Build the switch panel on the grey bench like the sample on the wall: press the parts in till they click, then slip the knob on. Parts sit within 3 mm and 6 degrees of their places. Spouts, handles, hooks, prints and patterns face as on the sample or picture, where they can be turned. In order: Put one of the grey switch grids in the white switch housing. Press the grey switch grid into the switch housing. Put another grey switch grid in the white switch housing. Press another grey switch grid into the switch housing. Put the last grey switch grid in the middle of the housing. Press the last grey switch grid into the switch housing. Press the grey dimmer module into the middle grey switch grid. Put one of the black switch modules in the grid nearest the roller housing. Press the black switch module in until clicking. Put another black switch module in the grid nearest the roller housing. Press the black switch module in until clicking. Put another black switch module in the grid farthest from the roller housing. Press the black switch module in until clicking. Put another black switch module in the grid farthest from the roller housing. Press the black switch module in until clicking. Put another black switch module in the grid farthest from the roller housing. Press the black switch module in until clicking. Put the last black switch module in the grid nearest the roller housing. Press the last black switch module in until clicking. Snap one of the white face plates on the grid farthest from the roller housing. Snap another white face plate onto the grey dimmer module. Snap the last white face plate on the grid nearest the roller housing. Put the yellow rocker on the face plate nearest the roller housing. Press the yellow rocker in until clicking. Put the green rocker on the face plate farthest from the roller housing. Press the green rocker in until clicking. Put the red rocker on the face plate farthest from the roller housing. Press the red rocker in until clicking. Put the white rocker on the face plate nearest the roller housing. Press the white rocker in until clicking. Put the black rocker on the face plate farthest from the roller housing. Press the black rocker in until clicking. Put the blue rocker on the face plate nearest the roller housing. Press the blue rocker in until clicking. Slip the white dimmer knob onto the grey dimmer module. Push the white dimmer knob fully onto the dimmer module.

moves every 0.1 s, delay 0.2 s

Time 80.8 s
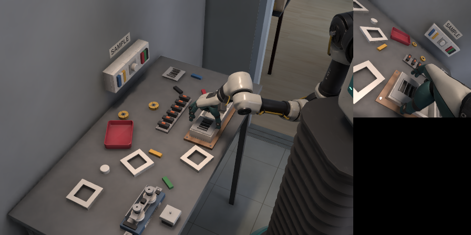C543 R526743506500600500411500545089t515495624i524599625m506599625r490540566l478539560e623722500

Rt500512500i500488500m500488500
hold
R500499499t500510500i500489500m500488500
Rt500508500m500495500
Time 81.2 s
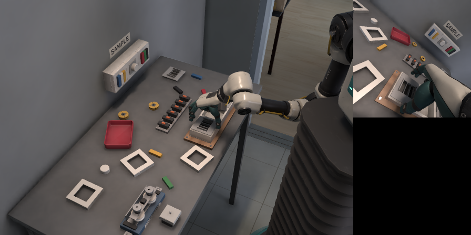C543 R526743506500600500411500545083t515498625i524596626m506596625r490540566l478539560e623722500

Rt500504500i500495500m500495500
Rt500503500i500496500m500496500
Ri500499500m500499500
Rt501509499i500496499m500496499r500500498l501500498
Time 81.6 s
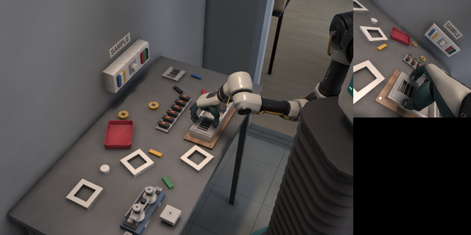C543 R526743506500600500411500545059t515510625i524584626m506584625r490540566l478539560e623722500

Rt500502500i500498500m500498500r500501500l501500500
Rt500508499i500494499m500495499r500501498l500500498
Rt500497500i500501500m500501500r500500501l500500501
R500499499t500497500
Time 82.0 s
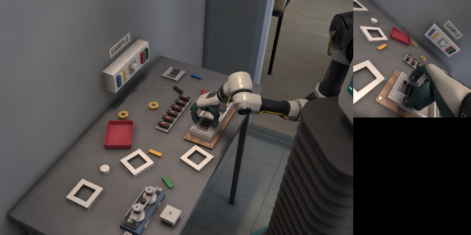C543 R526743506500600500411500545049t515516624i524580625m506580625r490540565l479539559e623722500

hold
R500500499
hold
hold
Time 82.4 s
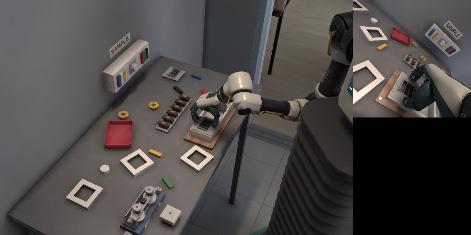C543 R526743506500600500411500545052t515513624i524581625m506580625r490540566l479539560e623722500

R500502499
R501508499
R502512499
R504515499500501499500
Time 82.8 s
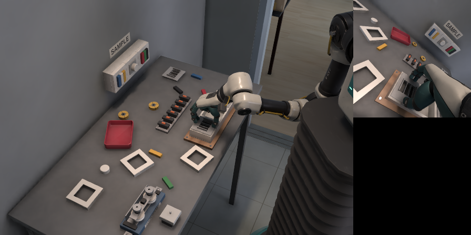C543 R526744506500600500411500545052t515513624i524581625m506580625r490540566l479539560e623722500

R504517499m501501501
hold
Rt500498501
Rt500497501
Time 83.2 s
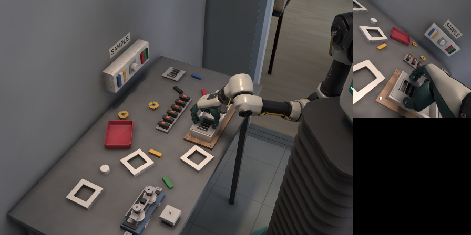C543 R526745506498600500411499545052t515515624i524581625m506581625r490540566l479539560e624722500

hold
R502514500t500491501i500506500m500506501
R502505502t500477500i500521500m500521501
R500494507t501471498i499528498m500531500
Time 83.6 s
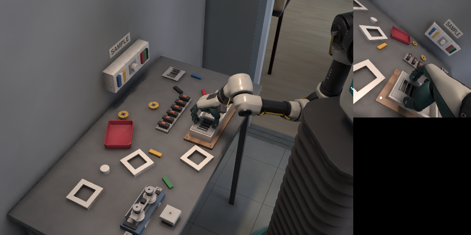C543 R526745506499600500411499545052t515514624i524580625m507581625r490540566l479539560e624722501

R494482522t500473495i499518498m499534498
R487472537t500491498i500505499m499515498
R484475547t499500500m500498500
R483484551500501500500t500504502m500492502
